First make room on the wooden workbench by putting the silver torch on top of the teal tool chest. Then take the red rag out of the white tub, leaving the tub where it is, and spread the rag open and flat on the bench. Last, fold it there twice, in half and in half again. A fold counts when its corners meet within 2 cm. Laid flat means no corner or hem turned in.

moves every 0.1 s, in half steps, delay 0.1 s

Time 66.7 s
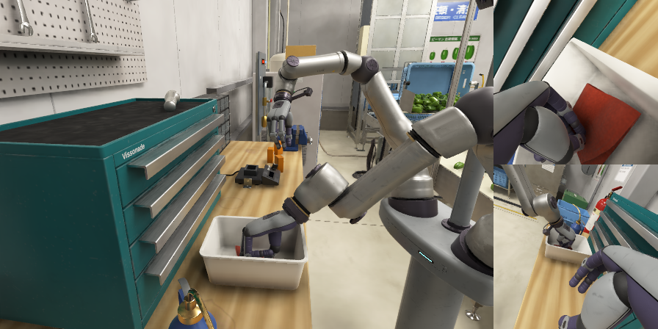C519 R531561485515597482452491413045t516521637i525582638m506582638r489530588 L506610388487596474599510488000t518454634i523444636m506452635r489471580

L500502500r500501496
L500488500501500498500t501493497i500502499m500498499r500500501
L500474500505500496500t499511502i501487502m500483503r500499507
L496468502512500494500t499523503i502477502m500471504r500498510
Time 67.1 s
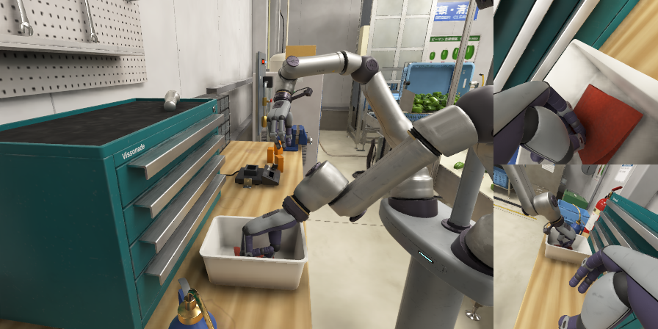C519 R531561485515597482452491413045t516521637i525582638m505582638r489530588 L506607388488596475599509488000t518455634i523440637m505447635r489472580

L493470502519498492500t498524503i502482501m500478502r500498509
L493478502517498491500i501488499m500483500r500498505
L495482504515500494500i501495500
Li500497500
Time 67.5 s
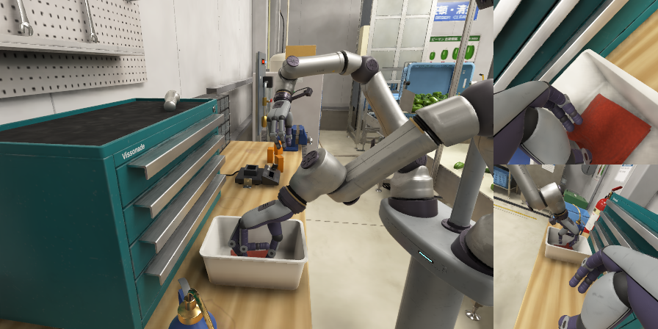C519 R531561485515597482452491413045t516521637i525582638m505582638r489530588 L505603389493599486599505490040t516478637i525421638m505422638r489470588

hold
L500500500
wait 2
L504506498500494500500t500497500i500501500m500501500
L508514496500488500500t501491499i500504499m500504499r500501497
